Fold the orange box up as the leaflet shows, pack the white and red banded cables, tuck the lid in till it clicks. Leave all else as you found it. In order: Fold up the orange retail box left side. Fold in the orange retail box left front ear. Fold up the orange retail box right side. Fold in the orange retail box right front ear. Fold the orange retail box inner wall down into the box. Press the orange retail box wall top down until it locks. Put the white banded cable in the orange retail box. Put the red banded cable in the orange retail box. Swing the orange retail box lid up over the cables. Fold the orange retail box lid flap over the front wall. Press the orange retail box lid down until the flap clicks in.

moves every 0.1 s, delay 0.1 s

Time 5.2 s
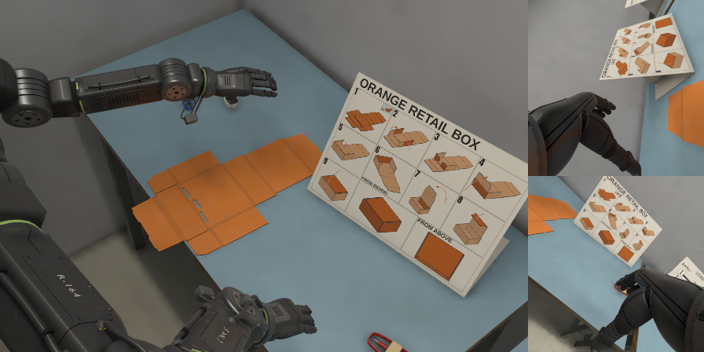C549 R500724363500600500580500559080t513490603i518589604m503590605r489590602l476588586e466628297 L486726506540583539409541505081t513510603i518411604m503410605r489410602l476412586e376692470

L480528490462488503500
L486519492473492503500
L491510494484495502500
L495504497
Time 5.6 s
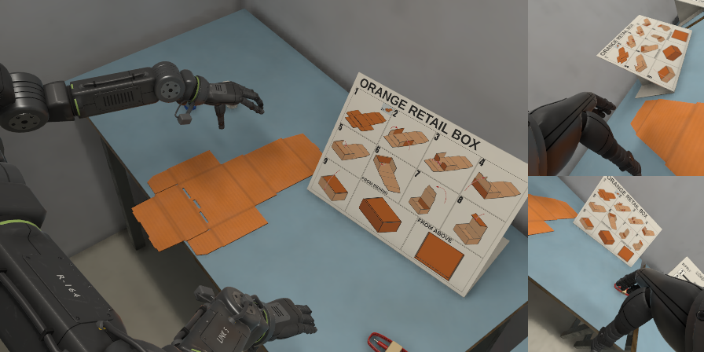C549 R500724363500600500580500559080t513490603i518589604m503590605r489590602l476588586e466628297 L481735502533594510408535480081t513510603i518411604m503410605r489410602l476412586e375693469

hold
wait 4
L498498501
hold
hold
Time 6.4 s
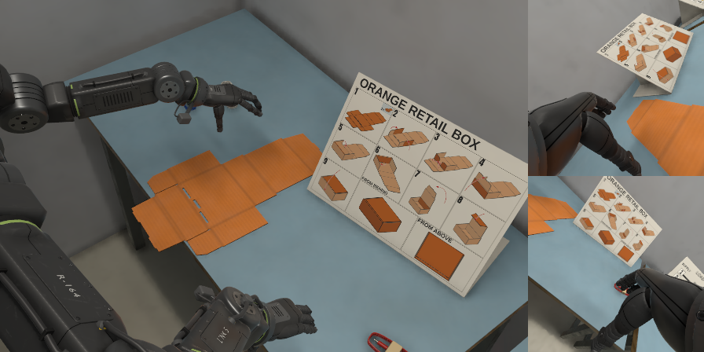C549 R501724363500600500580500559080t513490603i518589604m503590605r489590602l476588586e466628297 L480735501533594508408534479081t513510603i518411604m503410605r489410602l476412586e375694469

L498499500
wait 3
R500499499500500499500
R505499498501501498500
R512500496501502496500
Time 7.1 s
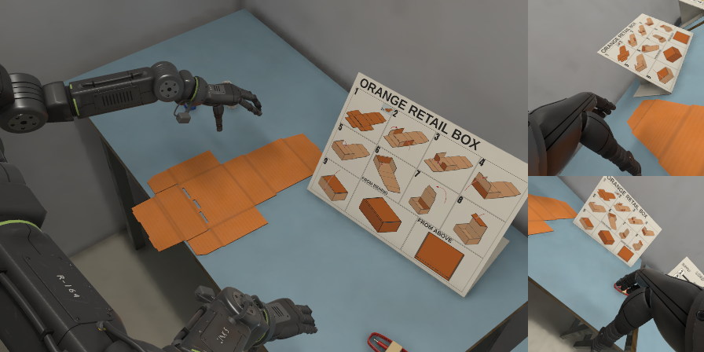C549 R501724363501600500581499559080t513490603i518589604m503590605r489590602l476588586e465628297 L480735501533594508408534479081t513510603i518411604m503410605r489410602l476412586e374694469

R520501494502504493500e484524490
R526504492502505491500e479536487
R530508492503506490500e475547489
R530513495503506490500e472558494
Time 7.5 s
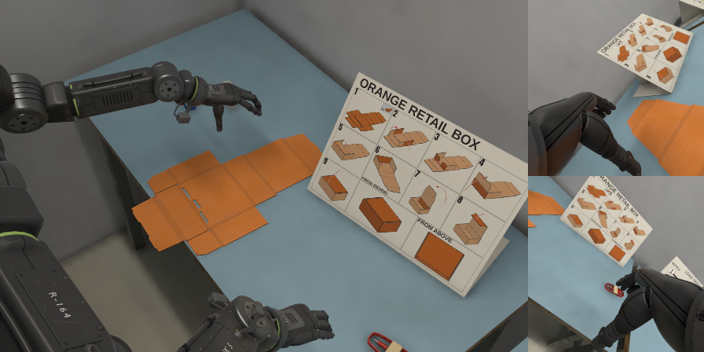C549 R512726360511599503584489554080t513490603i518589604m503590605r489590602l476588586e459639293 L480735501533594508408534479081t513510603i518411604m503410605r489410602l476412586e374694469

R528520502503506491500e471569503
R525526512503505492500e472577515
R521532527504504494500e474582530
R515536545505501496500e477583546
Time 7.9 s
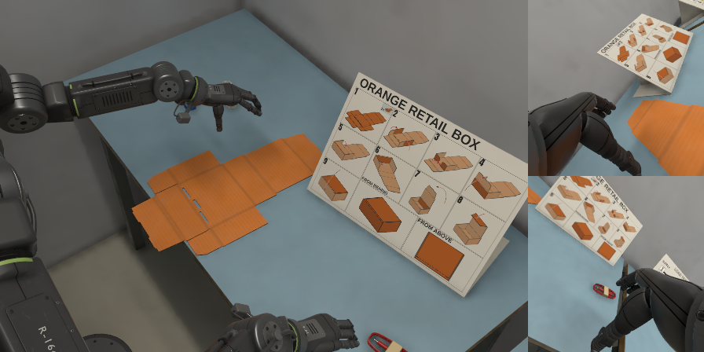C549 R521734363519598506585481549080t513490603i518589604m503590605r489590602l476588586e450663297 L480735501533594508408534479081t513510603i518411604m503410605r489410602l476412586e374694469

R508537566506498498500e482580562
R501533587506494499500e486572577
R494525606507490499500e490561588
R487514621507486499500e493547595
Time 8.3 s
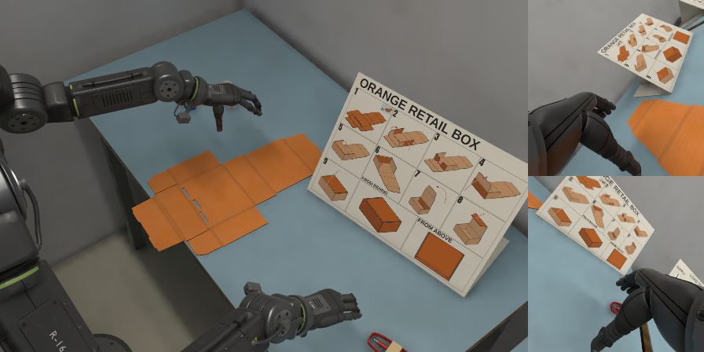C549 R523747395519597515581476553080t513490603i518589604m503590605r489590602l476588586e445689321 L480735501533594508408534479081t513510603i518411604m503410605r489410602l476412586e374694469

R478502631507483499500e496533598 L498500500
R468491635505480498500e497519596
R460481632504477496500e498507590
R455475622503476495500e498498581
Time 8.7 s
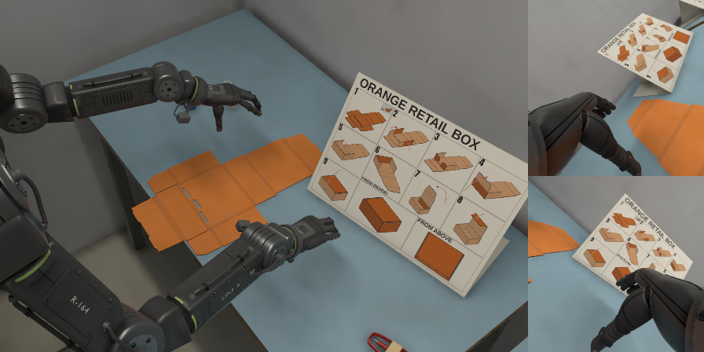C549 R513745442516596525566471570080t513490603i518589604m503590605r489590602l476588586e444698354 L480735502533594508408534479081t513510603i518411604m503410605r489410602l476412586e374694469

R455471604502477494500e498493568
R461472582501481494500e498491554
R470477557501486495500e498491538
R481485533501492497500
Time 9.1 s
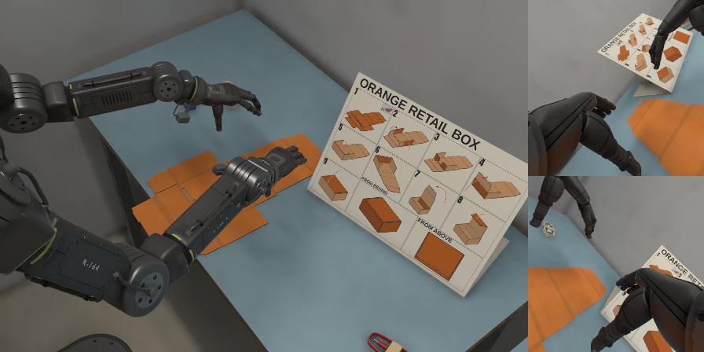C549 R501737468517594529548467581080t513490603i518589604m503590605r489590602l476588586e443695374 L480735502533594508408534479081t513510603i518411604m503410605r489410602l476412586e374694469

R491493514501496499500
hold
hold
R499499499
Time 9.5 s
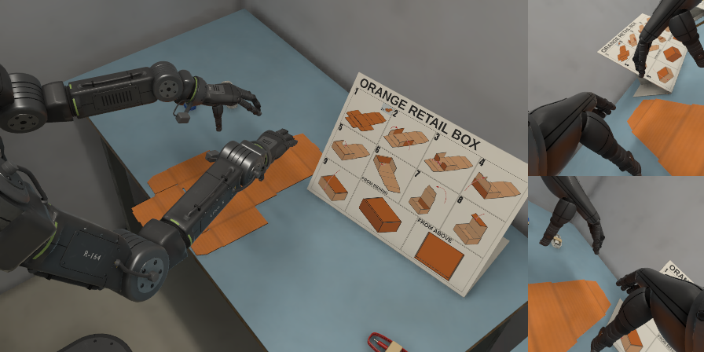C549 R499735472516594530545466582080t513490603i518589604m503590605r489590602l476588586e443694376 L480735502533594508408534479081t513510603i518411604m503410605r489410602l476412586e374694469

hold
R499500499 L499500499
R499506499e501507501 L499506499e502507500
R499515499e501516501 L499515499e502516500
R499524499e501523501 L499524499e502523500
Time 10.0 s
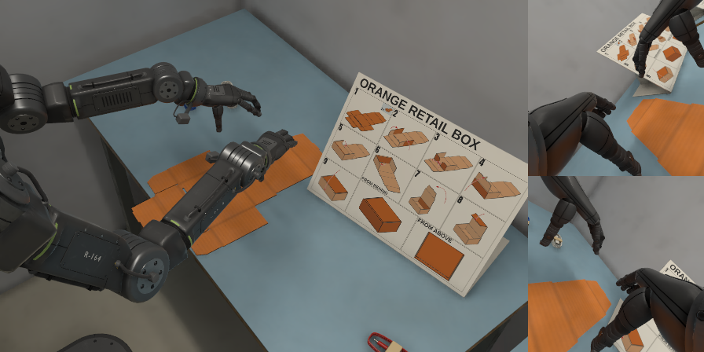C549 R499738472516594530545466582080t513490603i518589604m503590605r489590602l476588586e443697376 L480738502533594508408534479081t513510603i518411604m503410605r489410602l476412586e374696469

R499529499e501525502 L500529500e503525500
R499530499e501525502 L500529500e503525500
R499526499e501525502 L500526499e502525500
R499518499e501524501 L499518499e501525501
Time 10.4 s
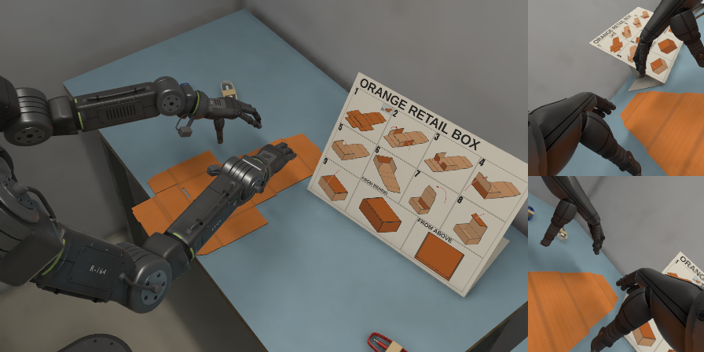C549 R499748472516594530545466582080t513490603i518589604m503590605r489590602l476588586e442706376 L480748502533594508408534479081t513510603i518411604m503410605r489410602l476412586e375705468

hold
L499502499
hold
hold
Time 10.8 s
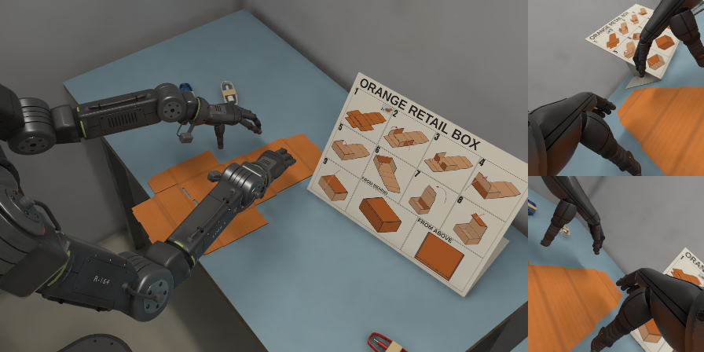C549 R499750472516594530545466582080t513490603i518589604m503590605r489590602l476588586e442710376 L480750502533594508408534479081t513510603i518411604m503410605r489410602l476412586e374709468

hold
R501508500 L501508500499500500500e503497506
R502516501 L502516500e505494510
R502522501 L502522501
R501522500 L501521501
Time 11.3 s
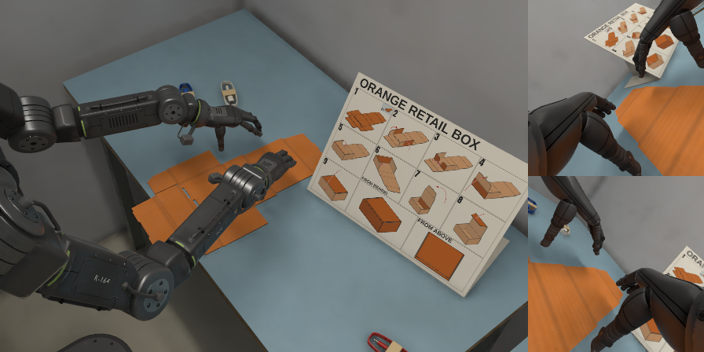C549 R499754472516594530545466582080t513490603i518589604m503590605r489590602l476588586e443709377 L481754502533594508408534478081t513510603i518411604m503410605r489410602l476412586e376708471

R495518497 L496517497
R489512492 L489512492
R478506486500499500500 L478507485
R470502481 L468503479500499500500
